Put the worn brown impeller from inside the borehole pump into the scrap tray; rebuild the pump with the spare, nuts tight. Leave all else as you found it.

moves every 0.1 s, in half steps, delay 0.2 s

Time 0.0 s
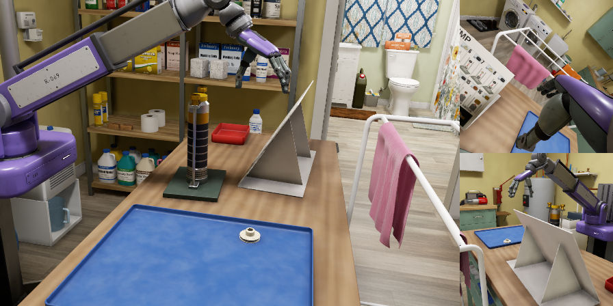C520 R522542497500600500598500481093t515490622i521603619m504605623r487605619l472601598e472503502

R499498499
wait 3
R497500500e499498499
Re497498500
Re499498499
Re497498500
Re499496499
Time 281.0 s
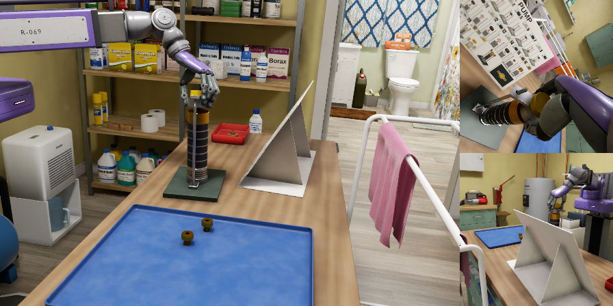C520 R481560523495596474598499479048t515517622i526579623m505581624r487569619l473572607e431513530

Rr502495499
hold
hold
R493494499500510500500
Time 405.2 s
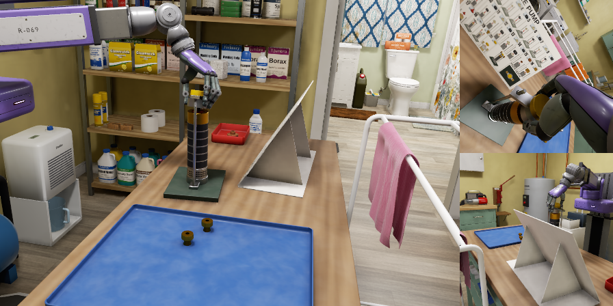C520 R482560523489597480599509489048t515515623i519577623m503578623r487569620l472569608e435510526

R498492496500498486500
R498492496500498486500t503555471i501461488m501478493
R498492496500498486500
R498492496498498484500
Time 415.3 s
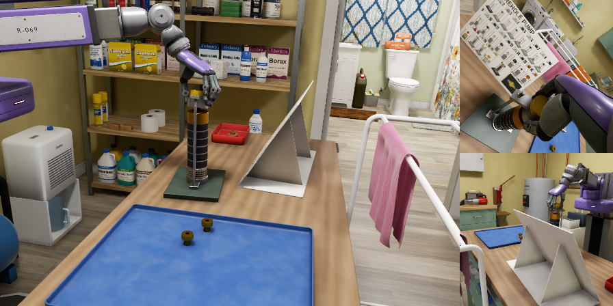C520 R482559525497600492600502491046t514516622i522573623m503579624r487574620l472569608e431510521

R497498497500500500500
hold
hold
hold
R498498496500500500500i500470491m501478493
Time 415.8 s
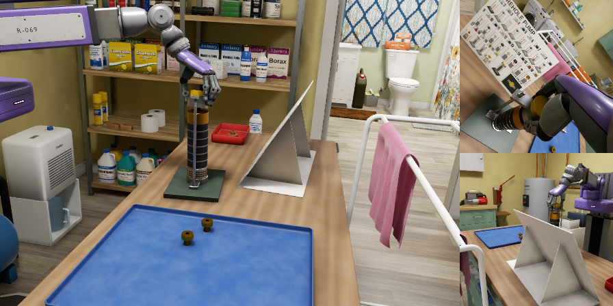C520 R482559525497600492600502492045t514516622i520573623m504579624r487575620l472569608e431510522

hold
hold
hold
hold
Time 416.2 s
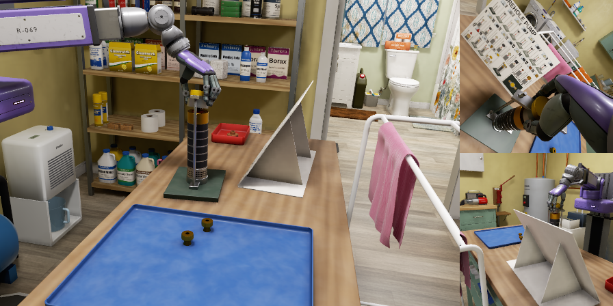C520 R482559525497600492600502493044t514516622i521572623m506579623r489576620l472569608e431510522

R499498499500500500500t507551473
hold
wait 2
R498494493501504499500t506548476i499473492m500481494r501489498
R498492487503506497500t505541482i498477494m500483495r501490498
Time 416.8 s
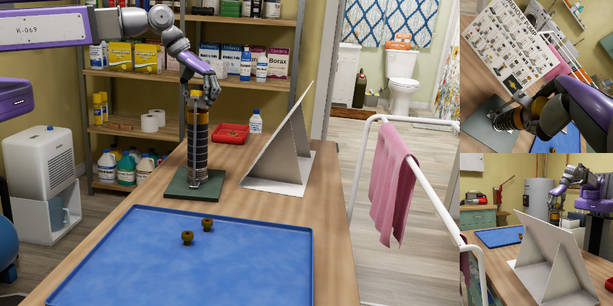C520 R482559525497600491600503493044t515516622i521572623m506578623r489576620l472569608e431510522

R498492487503504497500t503533487i498482496m500486496
R498492490503502497500t503529490i498485497m500487497r501491498
R497494492503502497500t503526492i498486498m500488497r501492498
R497494492503502497500t502525493i498487498
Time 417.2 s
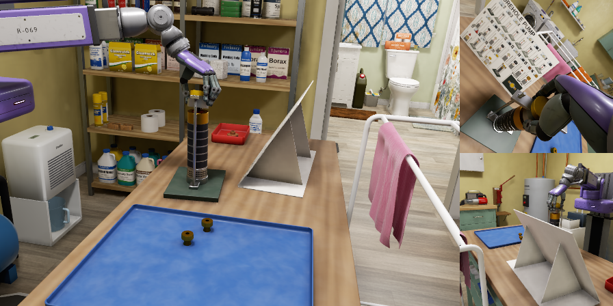C520 R482559525498600493600502493045t516516622i521573623m506579623r489576620l472569608e431510521

Rt502527491i498485497r500493499
R498494493501502499500t503532489i498482496m499486496
Rt503537486i499479495m499485496
Rt504538485m499484496r501492499
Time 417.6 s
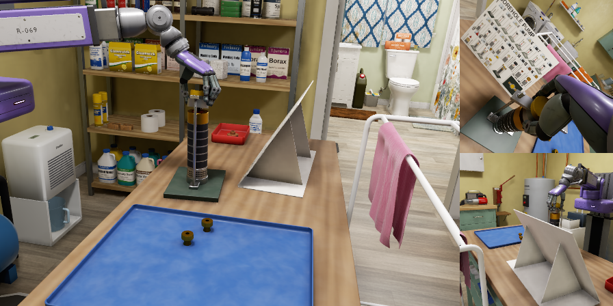C520 R482559525499600495600501493045t516516622i521573623m506578623r489576620l472569608e430511520

Rt504539485
R499498499500500500500i498479495
hold
hold
hold
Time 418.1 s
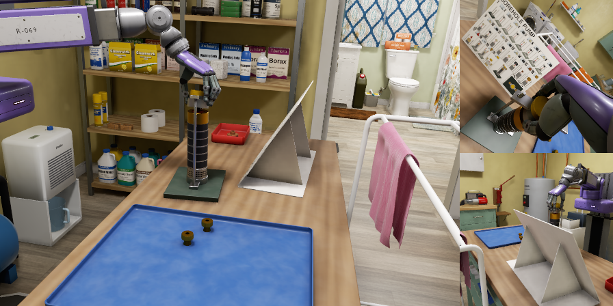C520 R482559525499600495600501494044t516516622i521572623m506578623r489575620l472569608e430511520

R499498499500500500500
hold
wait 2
R497496494501504499500t502528491i499486497m500489497r500494499
R498494490504506498500t500509499i500496500m500497500r500498500
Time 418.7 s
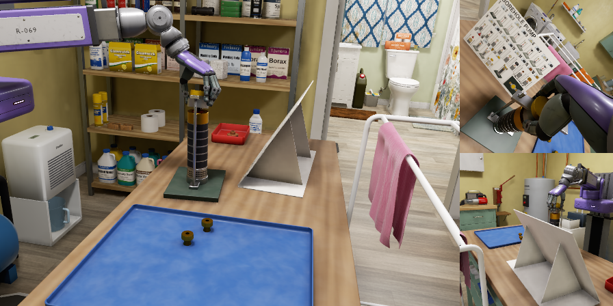C520 R482559525499600495600501495044t516516622i520572623m505578623r489575620l472569608e430511520

R498492490t500499500i500501500m500501500r500501500
Rl500501500
R497494494503502500500t500500499i499500500m500501500r500501500l500502500
Ri499499500r500501500
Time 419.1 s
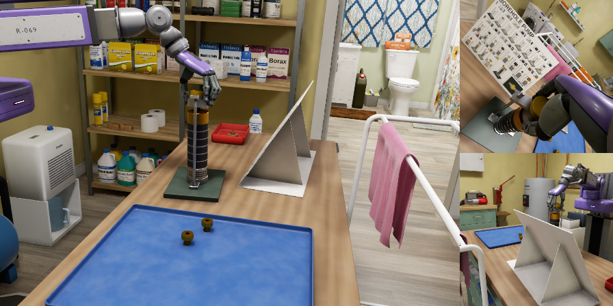C520 R482558525499600497600501493049t517513623i521575623m505580624r489577620l472570608e430510519

R497498497504500498500t499498500i499501500m500503500r500504500l500504500
Rt498495499i500506499m499506499r500506500l500510499
R497498497497500500500t498493499i500510499m499510499r500509499l500514498
R499500499490502502500t498493499i500513499m499510499r499510499l501511498
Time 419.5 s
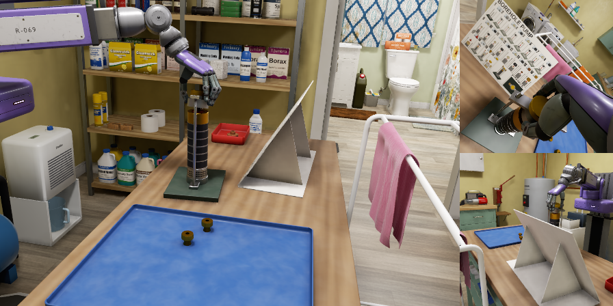C520 R482558525499600499600500492055t517511622i520578623m505583623r489580620l472575608e430511518

R499502499486502500500i500509500m499507500r499508499l500510497
R498502496486502500500t500498501i500504500l500507498
R497502494486502500500t500500501m500500501
R498502496486502500500m500498500
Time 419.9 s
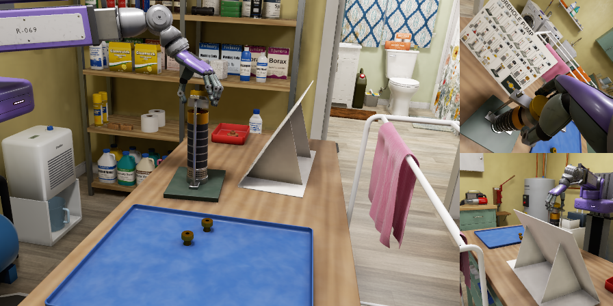C520 R482559524499600491600500491073t515504621i520591622m504593623r488590619l472589604e430511521

R497502497486500500500m500497500
R497502497486500500500
R498502496487502502500
R498502496487502502500
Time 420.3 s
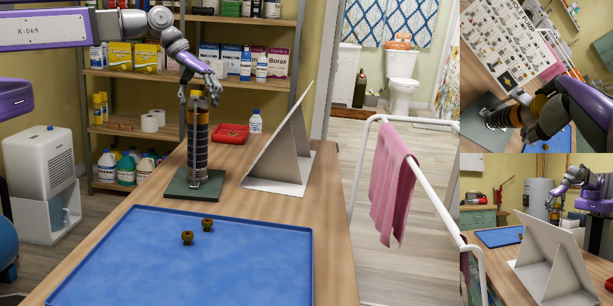C520 R482560523499598481600500491071t515505622i520590623m504591623r488591619l472590604e430512525

hold
hold
hold
Rt500503500i501497501m500497500r500495500l500497501
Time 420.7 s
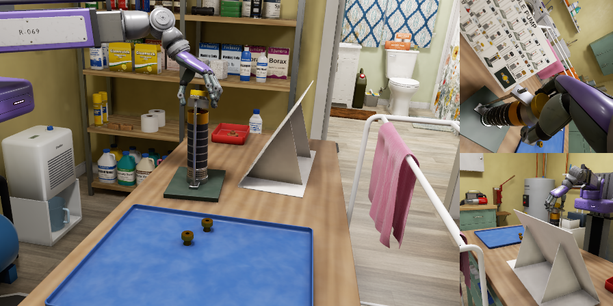C520 R482560523498597475599500490071t515505622i520590623m504590623r488591619l472590604e431512527

Rt500507500i501493501m500493500r500492500l500494502
Rt500510500i500490500m500490500r500489500l500491503
Rt500510500i500490500m500489500r500489500l500491502
Rt500508500i500492500m500489500r500489500l500490502
Rt500494500i500496500m500495500r500495500l500492501
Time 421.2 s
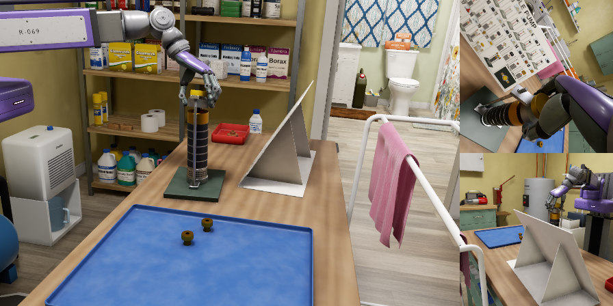C520 R482560523497597475599500490054t515512622i521580623m504581623r488580619l472582606e431512527

Rt501509499i500495500m500497499r500499500l500498500
Rt502525495i499488499m500494498
Rt503537490i499481497m500490497
Rt502534490m500489497
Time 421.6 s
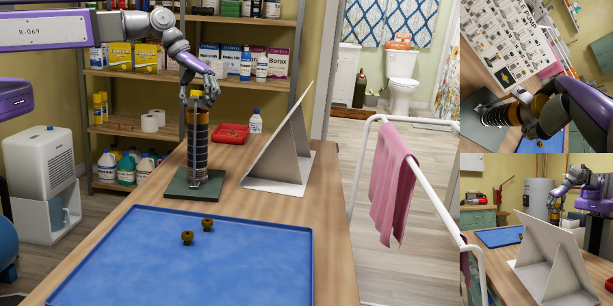C520 R482560523497597475599500490051t515513623i521578623m504579623r488575619l472576607e431512527

Rt502536488i499476495m501483496r500498500l500498501
Rr500495500l500495501
hold
hold
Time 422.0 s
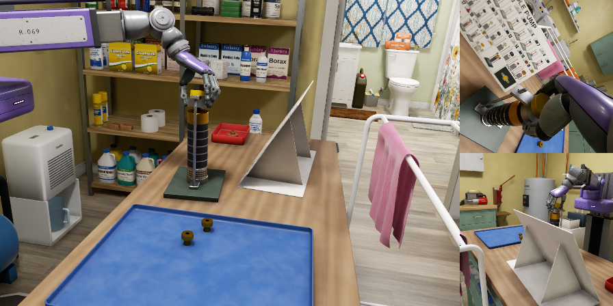C520 R482560523498597475599500490049t516514622i521578623m504578623r488573619l472575608e431512527

hold
R499496499503500500500
R498494496508500500500
R498494496511500503500
R498494496511502505500
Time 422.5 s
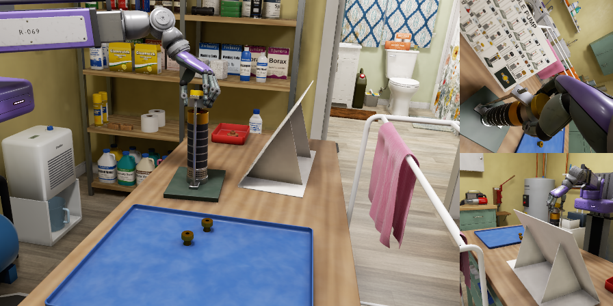C520 R482560523497597477599500490049t516514623i521578623m504578623r488571619l472572608e431512526

R497494497510500496500
R497492497510498487500
R497492497510500496500
R499492499506502508500
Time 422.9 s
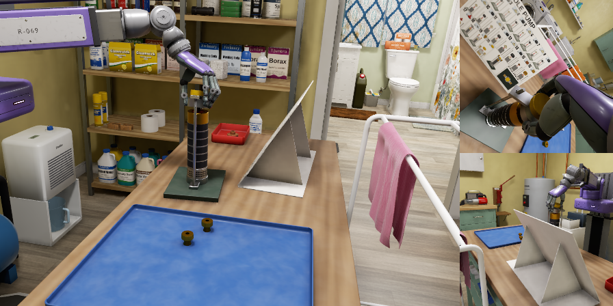C520 R482560523498599484599500490049t516514623i521577623m504578623r488571619l472572608e430512523

R499492499503500503500
R499492499503498491500
Rt502537487
R497492497503500500500
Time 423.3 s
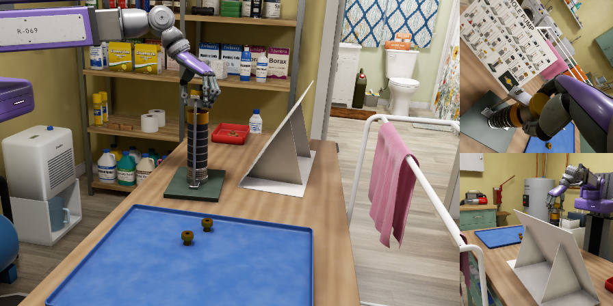C520 R482560523498599487599501490049t515514623i521577623m504578623r488571619l472572608e430512522

hold
hold
R497498497
hold
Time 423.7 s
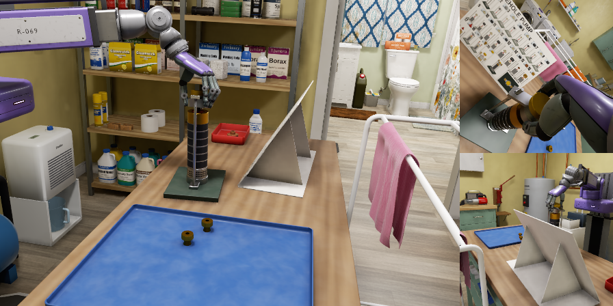C520 R482560523499599488600500490049t515514623i521577623m504578623r488571619l472572608e430512521

hold
Rr500495499
R499498499
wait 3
R497498497500500500500t501535488i499478496m501485496
R497494497497500500500t500518497i500489499m500493499r500498500
R499492499496502502500t500499500i499500500m499500500r500501500
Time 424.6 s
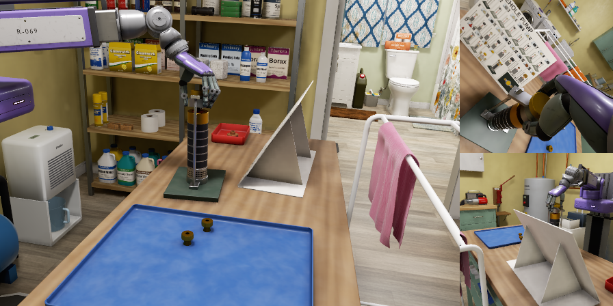C520 R482560523499599488600499490049t515514623i521577623m504578623r487569619l472572608e430512522

R499494499493502502500i500501500m500501500l500501500
R497496500493500502500
R497498500493500502500t500500499i500501500m501501500r500501500l500502500
R499500499493500502500t499499500i500501500m500501500r500502500l500502500
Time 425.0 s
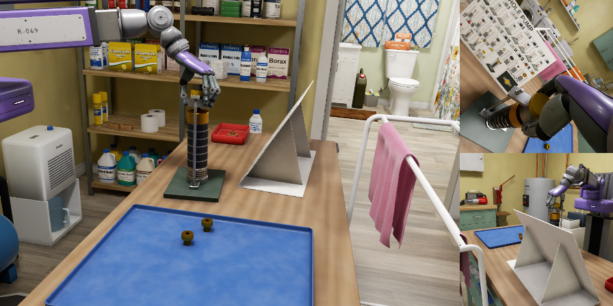C520 R482559523498599484599500490053t516512623i521580623m503580623r487570619l472573608e430511524

R499500499492500500500t499495499i500504500m500505500r500506500l500506499
R497500503492500500500t499493499i500508500m500508499r500513500l500512497
R499496518494500500500t500493499i500510499m500510499r500517500l501511497
R502492535494500500500t500495500i500509499m500509500r500515500l500512496
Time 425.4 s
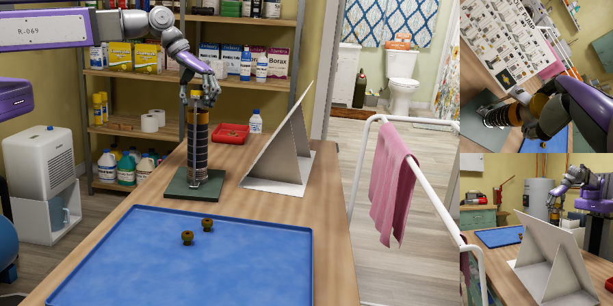C520 R482560523498598478599500489062t515508622i521584623m504585623r487576619l472579607e431512526

R505492544t500498500i500504499m500504500
R502496544497500500500i500501500
R502500538t500501500i500499500m500499500
R502504532
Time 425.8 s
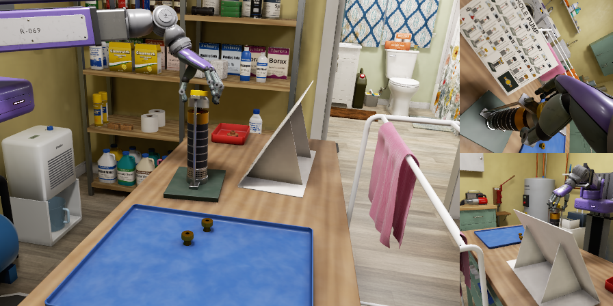C520 R483559531497597475599500489074t515503622i521592622m504592623r487591619l472591604e432511534

R502502518
R499500507
hold
hold
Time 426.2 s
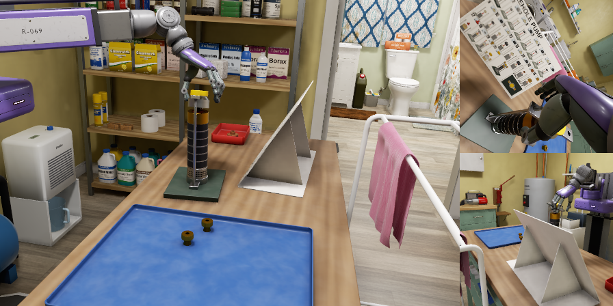C520 R483559536497597475599500489072t515504622i521591622m504591623r487591619l472591604e433512538

hold
Rt502512501i500485501m500487500
Rt503528500i501494501m500491502
Rt504531499i502493501m499494502
Rt503528497i501493501m499493502
Rt502517497i500493501m499493502
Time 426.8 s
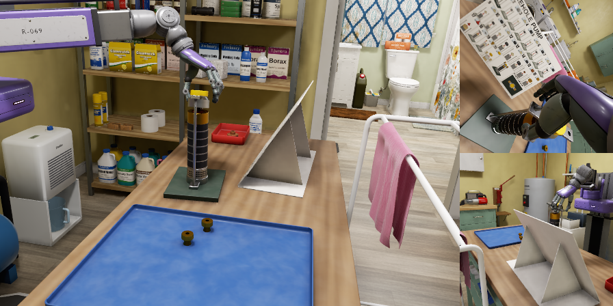C520 R483559536497597475599500489046t517521623i522582623m504582624r487591619l472591604e433512538

Rt502520495i500493500m500492501
Rt502523493i499490499m501491500
Rt501526491i499491499m501489499
Rt501527491m501489499
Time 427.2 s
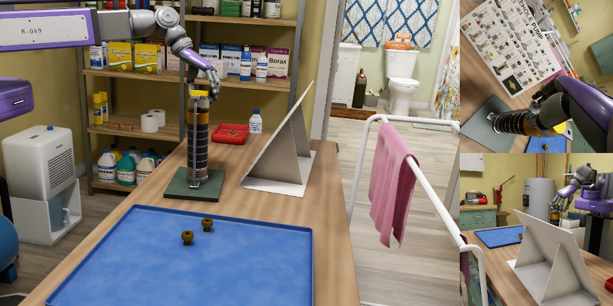C520 R482559536497597475599500489027t518533623i523575624m503575626r487591619l472591604e433512538

Rt501528489i500494499m500489498
Rt500528489m500488497
Rt499526490
Rt498525490i500494500
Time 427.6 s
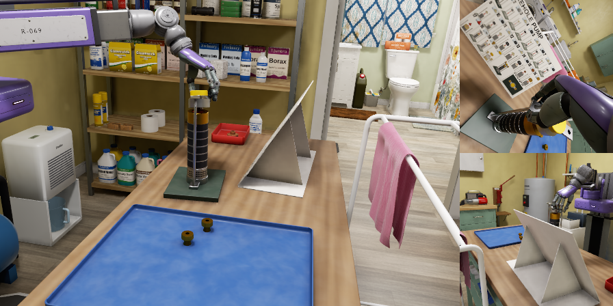C520 R482559536497597475599500489018t517535624i522569623m503568626r487591619l472591604e433512538

R504498496t497524491
R501498496t497523491
R500498497t496522491
R497498497
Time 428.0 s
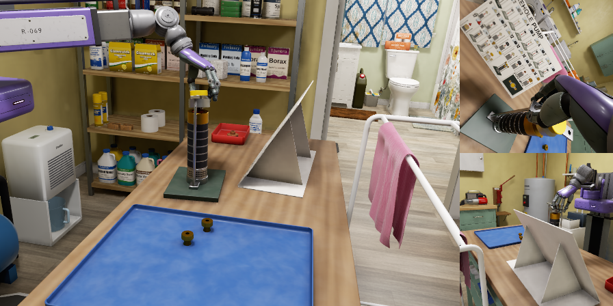C520 R482559536497597475599500489018t515534625i522568624m503567626r487591619l472591604e432512538

hold
Rt497508496
Rt496507496
Rt496506497
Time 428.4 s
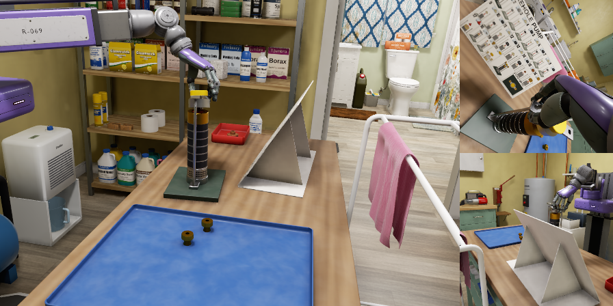C520 R482560536497597475599500489018t513535624i523568624m503567626r487591619l472591604e432512538

Rt497510496
Rt499515495
R496496496501500501500t501518494
R497494497
R497492497501500501500
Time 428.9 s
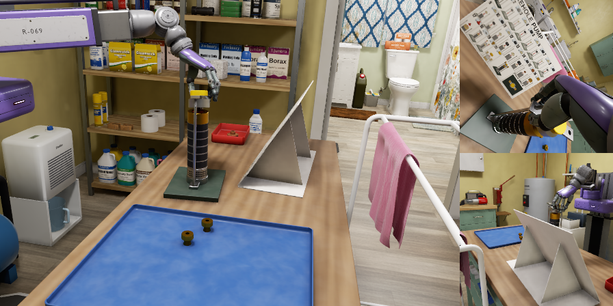C520 R482560536497597475599500489019t511533623i523567623m503566626r487591619l472591604e432512538

R497492497503500500500
R497492497504500501500
R497490497
R497490497501500501500
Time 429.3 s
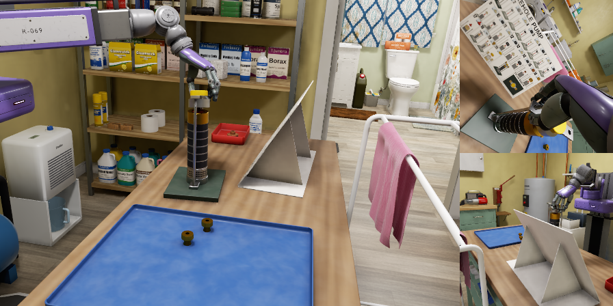C520 R482559536497597477599501489019t511534623i523568624m503567626r487591619l472591604e433511537

R497490497501500501500
hold
hold
Rt500506499i500496500m500492498
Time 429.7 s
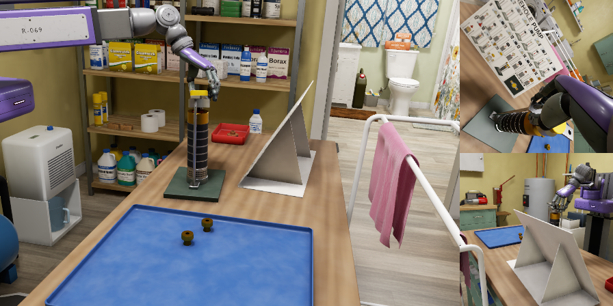C520 R482559536495598478599503490019t511534623i523568624m503567626r487591619l472591604e433511537

R497494497t500502500i500499500m500497500
Rt500500499i500501500m500501500
R496496499t500500499r500501500l500501500
R497500500t500500499i500501500r500502500
Rt500499500i500501500m500500499r500502500l500502499
R500502500499500501500t500497500i500503500m500502499r500504500l500503499
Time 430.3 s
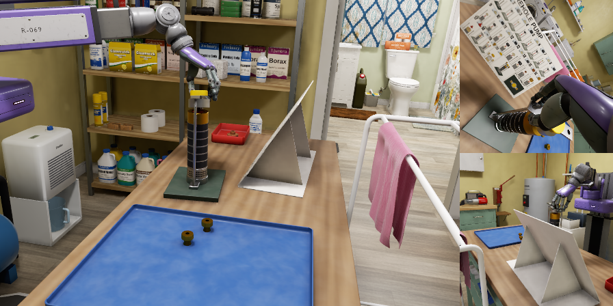C520 R482559536495598479599503489023t511532623i523570624m503570627r487592619l472591603e433510537

R501504499497500503500t501494500i499505500m501505498r500506500l500505498
R503506497496500504500t502492499i499506499m501505497r501506500l500507497
R501504496496500504500t503491499i499507499m501505497r501507501l500507496
R500502497t502490499i499508499m501506498r500508500
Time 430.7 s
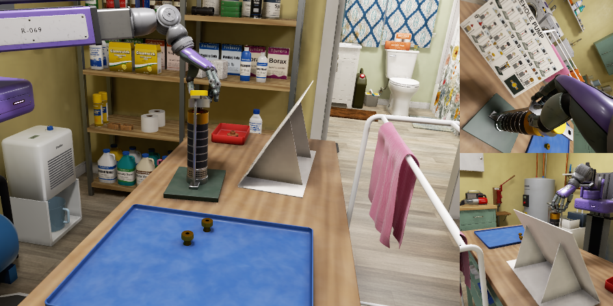C520 R483560536494597477599504489030t512528623i522574624m503573625r487597619l472595602e434511537

Rt502489499i499509499m500507499
Rt501489500i499510500m500509500
Rt501491500i500508500m500507500
Ri500504500
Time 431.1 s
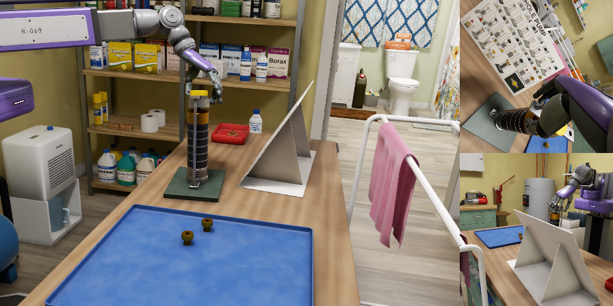C520 R483560536492597476599505489050t515516622i521583623m504580623r487606619l472601599e435511538

Rt501502500i500496500m500496500
Rt502519500i500480500m500483500
Rt503529500i501482501
Rt503525499i501473497m500477494
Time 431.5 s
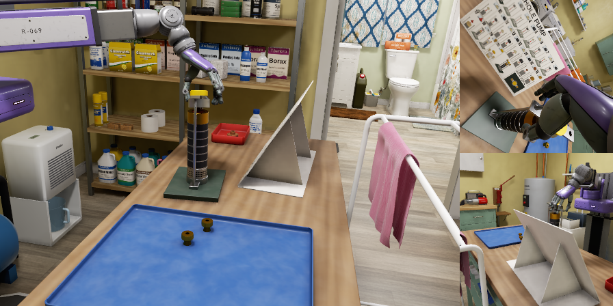C520 R483560536492597476599505489061t515510622i521588623m504585623r487606619l472601599e435511538

Ri499474494m501477491
Rt502514495i499478494m501478490
Rt501513495i498475490m501477487
Rt501515494i498476490m501478486
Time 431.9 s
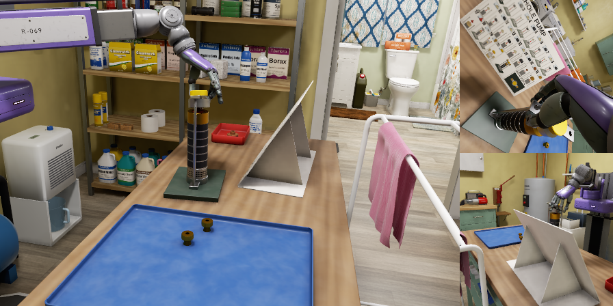C520 R483561535492597476599505489016t518531624i522562622m504563621r487606619l472601599e435512538

Rt501521491i498476489m501478485
Rt501523489i498477487m501480484
Rt502526487i497478486m502482484
Rt502529485i496478486m503482485
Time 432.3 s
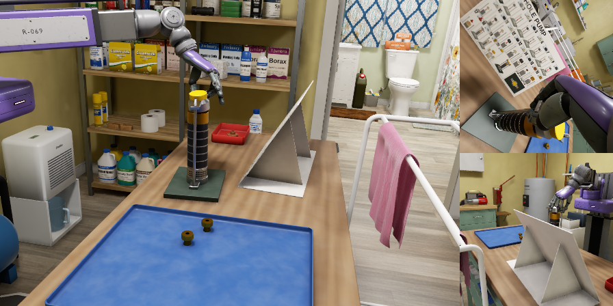C520 R484561536492597476599506489000t518536621i521551619m505549614r487606619l472601599e436512538

hold
hold
Rt498501501i497489494m502489492
Rt500500501i500499499m500498499
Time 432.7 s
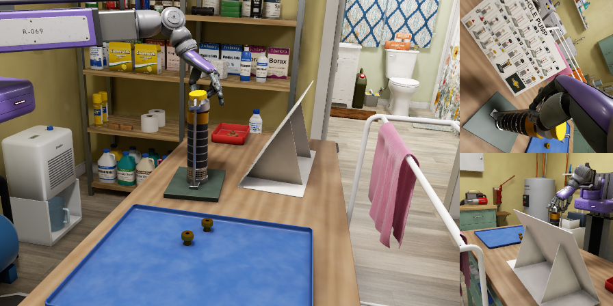C520 R484561536491597476599507490000t516537621i522546616m504549613r487606619l472601599e436512538

Rt501500500i500501501m500501500
R493492496t501501499i500502501
Rt500500499m501499499
Rt500498499i499499498m501498498
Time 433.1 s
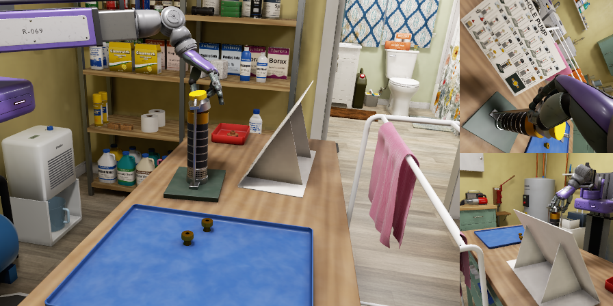C520 R483561536492597476599506490000t517536622i523550619m503553616r487606619l472601599e436511538

Rt500496500i500501499m500501499
Rt499489500i501514502m499512503
Rt499485501i500526505m500523506
Rt499483501i499534504m499529506
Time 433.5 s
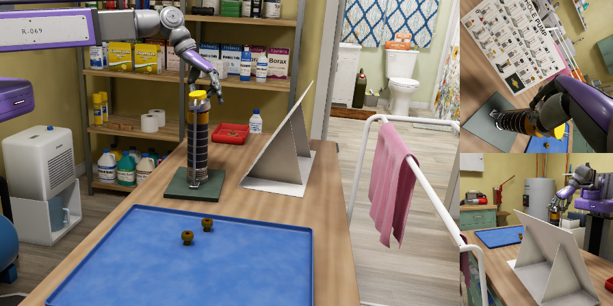C520 R483561536492597476599506489009t516532621i523555619m503557616r487606619l472601599e435512538

Rt499485501i497524502m501530503
Rt500486500i498515499m501516501
Rt500487500i499508499m501508501
Rm500500501
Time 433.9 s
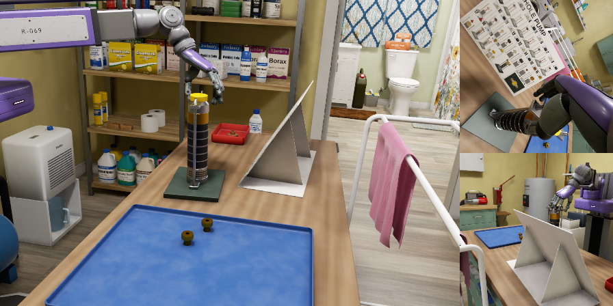C520 R483560535492597476599505489062t515513622i521588623m504591622r487606619l472601599e435511538

Ri500502500
Ri500499500
hold
hold
R499500499
